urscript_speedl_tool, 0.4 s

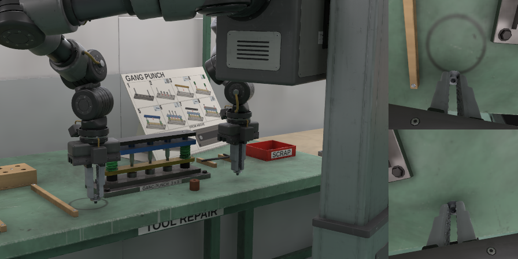R 123 393 1531, 0 100 0, 80 0 61, 10. L -225 393 1275, 0 100 0, 89 0 46, 12. Base. Camera 1293, 0 19 98, 100 -1 0

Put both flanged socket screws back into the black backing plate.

speedl(in_tool([0.085, -0.067, -0.178, 0.00, 0.00, 0.00]), a=5) # right
rq_move(255) # right
speedl(in_tool([0.094, 0.054, -0.179, 0.00, 0.00, 0.00]), a=5) # left
rq_move(254) # left
set_base([0.000, 0.000, 0.000])
